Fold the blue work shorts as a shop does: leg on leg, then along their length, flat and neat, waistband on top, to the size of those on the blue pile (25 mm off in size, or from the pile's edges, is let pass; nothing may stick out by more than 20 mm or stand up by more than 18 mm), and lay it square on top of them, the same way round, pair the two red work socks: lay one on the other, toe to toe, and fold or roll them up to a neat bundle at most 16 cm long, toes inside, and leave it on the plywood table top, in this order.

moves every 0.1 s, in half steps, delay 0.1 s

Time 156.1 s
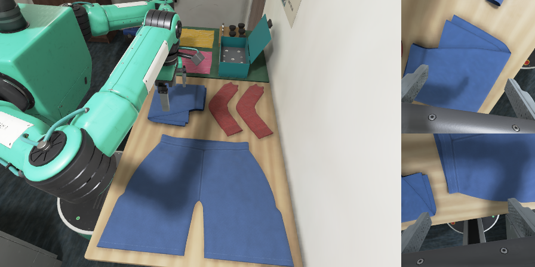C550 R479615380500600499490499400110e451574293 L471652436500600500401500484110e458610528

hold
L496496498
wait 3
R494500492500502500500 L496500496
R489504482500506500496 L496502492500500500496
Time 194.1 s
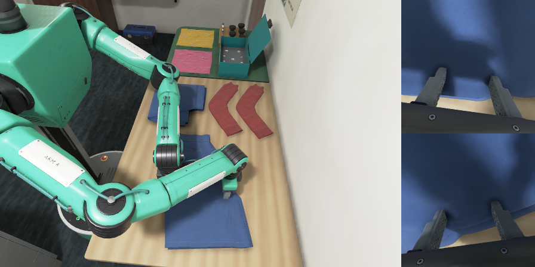C550 R529697341500600500500500600064e452621293 L478698341500600500500500400063e466636434

L500504502
L500506502
L498508502
L498506502
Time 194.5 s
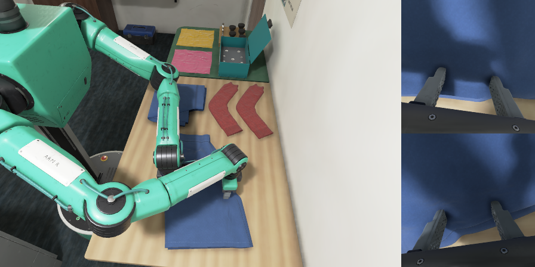C550 R529697341500600500500500600064e452621293 L478699341500600500500500400063e466637434

R498506502
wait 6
R498506500500502500490 L498504502500500500492
R498506500500502500490
R496506502500500500500
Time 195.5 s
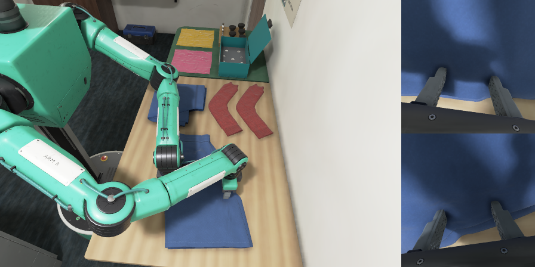C550 R529698341500600500500500600059e452621293 L478699341500600500500500400056e466637434

R496504502500498500504 L498506502
R496504502500500500497 L500506502500500500496
R498506500
L498504504
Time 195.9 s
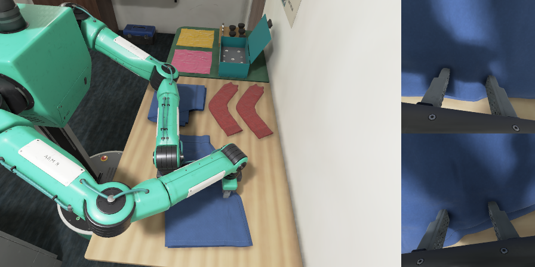C550 R529697341500600500500500600052e452621293 L478699341500600500500500400052e466637433

hold
R498506502500500500494 L498506502500500500494
hold
hold
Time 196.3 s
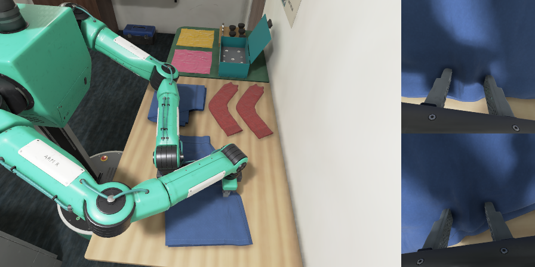C550 R529698341500600500501500600047e452621293 L478699341500600500500500400046e466637433

hold
R496506502500498500495 L498504504500500500494
hold
hold
L498506502
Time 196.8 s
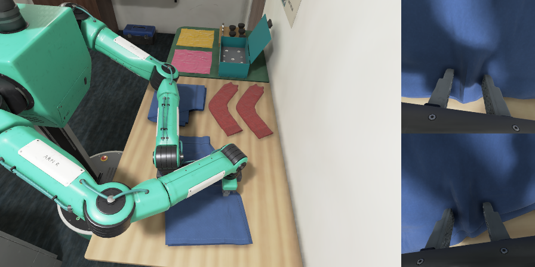C550 R529698341501600500500500600042e452621293 L478699341500600500500500400041e466637434

R498504502500500500493 L498506502500498500495
hold
R498506502
hold
R498506502500500500495 L498506504500500500494
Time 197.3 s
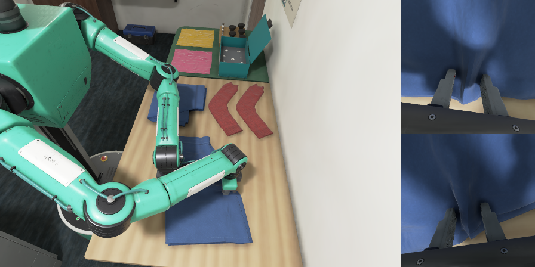C550 R529698341501600500500500600036e452621293 L478699341500600500500500400036e466637434

hold
hold
hold
R496506500500500500494 L498504502500500500494
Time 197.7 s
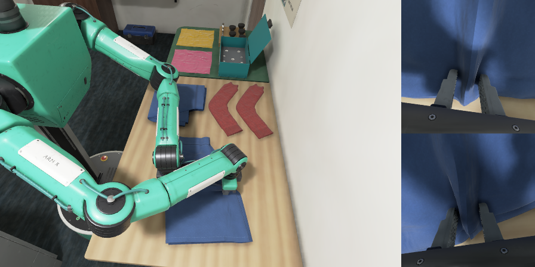C550 R529698341501600500500500600031e452621293 L478699341501600500500500400031e466637434

hold
L498506502
hold
R498506502500500502494 L498506502500500502494
hold
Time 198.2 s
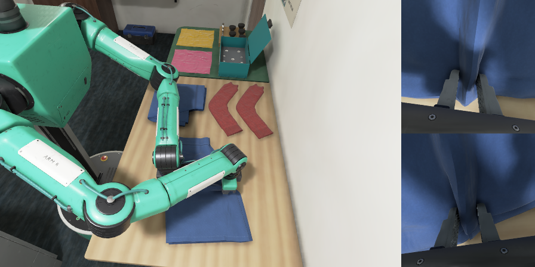C550 R529697341501600500500500600021e452621293 L478699341501600500500500400021e466637434

L498506504500500500500
hold
R498506502498500500494 L498506502500500500494
hold
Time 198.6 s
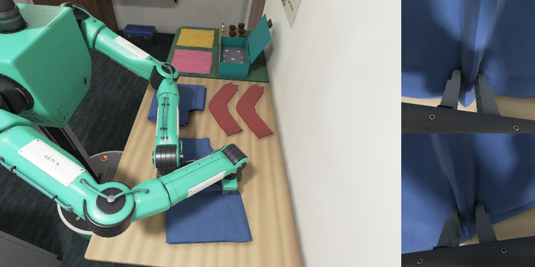C550 R529698341500600500500500600021e452622293 L478699341501600500500500400021e466637434

hold
hold
R496506500500500500492 L498506504500500500492
R496506500500500500492 L498506504500500500492
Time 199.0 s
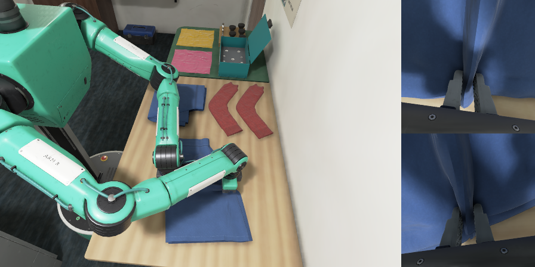C550 R529697341500600499500501600011e452621293 L478699341501600500500500400010e466637434

R498504502500500500495 L498506502500500500495
R498506502500500500495 L498506502500500502495
hold
L498506504
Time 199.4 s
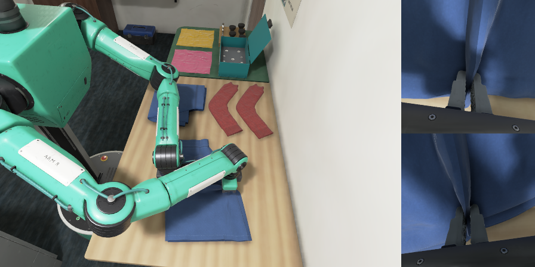C550 R529698341500600499500501600007e452621293 L478699341500600500500500400008e466637434

L498506504500500500500
hold
hold
R498504502
hold
hold
R498506504
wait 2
R498502502 L498502504
R498496502 L498496504
R498484502 L498484502
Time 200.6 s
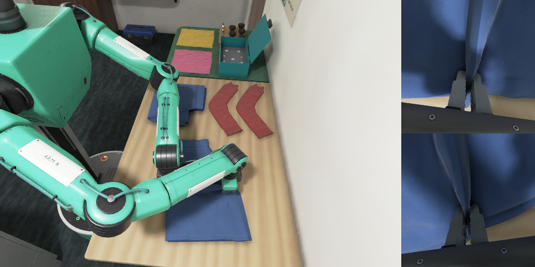C550 R529697341500600499500501600007e452621293 L478698341500600500500500400008e466637434

R498472504 L498472502
R498458504 L496460502
R498450502 L496452502
R498446500 L496446502
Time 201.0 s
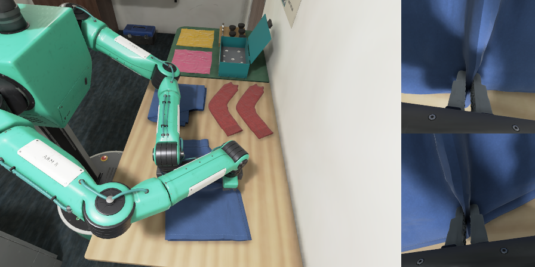C550 R529693341500600499500501600007e452619292 L478694341500600500500500400008e467635434

R498446500 L498446502
R498446502 L498446502
R498446504 L498446502e510468498
R498446502 L498446502e508472496
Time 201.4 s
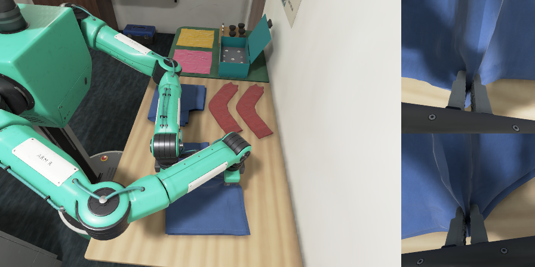C550 R529682341500600499500501600007e452614290 L478683341500600500500500400008e469631434

R498446502 L498446502e506476496
R498444502 L496446502e506476496
R498446502 L496446502
R500446502 L496446502
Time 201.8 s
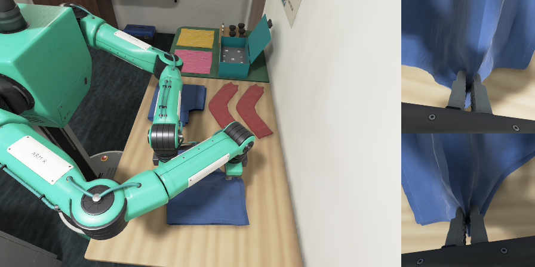C550 R529671341500600499500501600007e452609289 L478672341500600500500500400008e471625434

R500446502 L498446502
R498446502502498500500 L498446502
R498446502 L496448502
R498446502500500500500 L496448502e508454496
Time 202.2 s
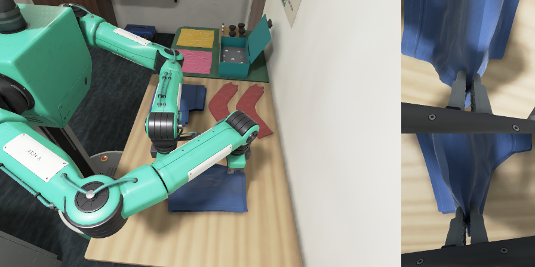C550 R529660341500600500500500600007e452604288 L478661341500600500500500400008e472619434

R498444502 L498446502e510440498
R498444502 L498444502500500500500e506448498
R498446502 L496446502e504450498
R498446502 L496446502e502446498
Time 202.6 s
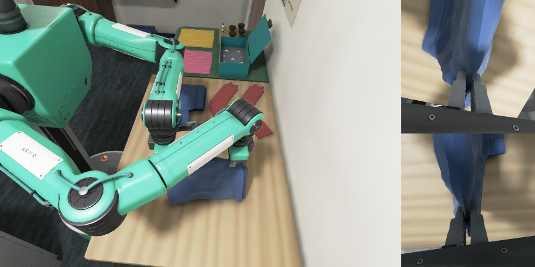C550 R529649341500600500500500600007e452599288 L478650341500600500500500400008e473609433

R498446502 L498446502e502452498
R500444504e504492510 L496446502e500450498
R498450502e504480510 L496448504e498448498
R500444502e502466510 L498444502e498450498
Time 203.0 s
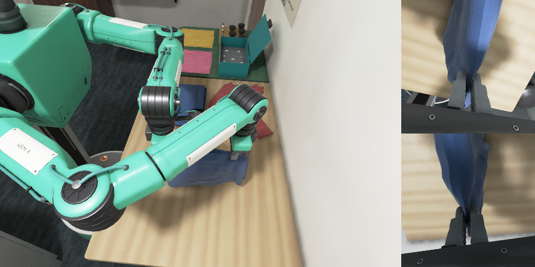C550 R529638341500600500500500600007e452595289 L478640341500600500500500400008e474599433

R498446502 L496450502
R498454504 L496456502
R498464502 L496464502e496470496
R500476502 L498476502e496466500
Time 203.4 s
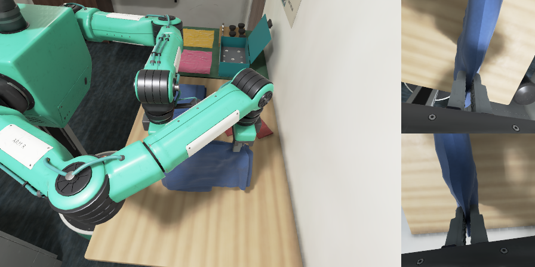C550 R529628341500600500500500600007e452589290 L478629341500600500500500400008e473590433

R498482502 L498484504e498476500
L496492504e498488500
R498496504 Le498494500
hold
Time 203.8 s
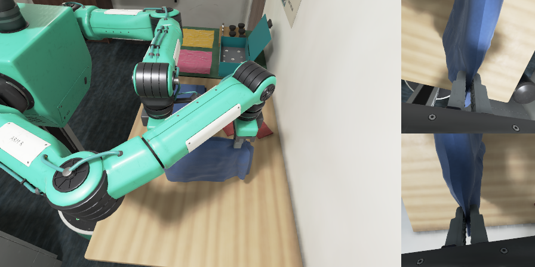C550 R529624341500600500500500600007e452587290 L478626341500600500500500400008e473584434

hold
hold
hold
hold
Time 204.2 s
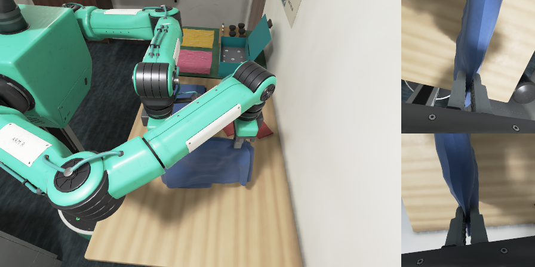C550 R529625341500600500500500600007e453587291 L478626341500600500500500400008e472584434

hold
hold
hold
hold
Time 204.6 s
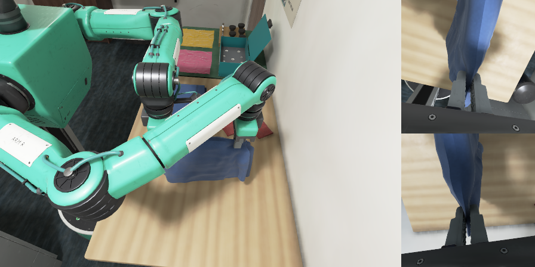C550 R529625341500600500500500600007e453587291 L478626341500600500500500400008e472584434

hold
hold
hold
hold
